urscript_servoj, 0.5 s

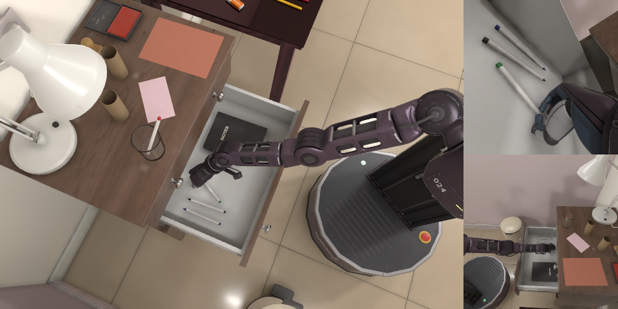R joints 41 19 50 27 10 -37 -72, 550 -453 481, 2 -24 -97, 99 10 0, 0, tips 14 29 90, 16 46 91, 6 36 60, -8 34 54, -18 33 48. Torso joints 471. Camera 618 -151 1657, -17 -26 -95, -83 56 0
servoj([0.7080, 0.3350, 0.8678, 0.4697, 0.1703, -0.6534, -1.2548])
rq_move(255)
set_thumb([0.014, 0.029, 0.090])
set_index([0.016, 0.046, 0.091])
set_middle([0.006, 0.036, 0.060])
set_ring([-0.008, 0.034, 0.054])
set_little([-0.018, 0.033, 0.048])
set_torso([0.471])

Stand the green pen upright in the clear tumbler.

servoj([0.6464, 0.2536, 0.8576, 0.7631, 0.1316, -0.8423, -1.1794])
set_thumb([0.015, 0.033, 0.089])
set_index([0.017, 0.042, 0.089])
set_middle([0.006, 0.037, 0.056])
set_ring([-0.008, 0.034, 0.051])
set_little([-0.018, 0.033, 0.045])
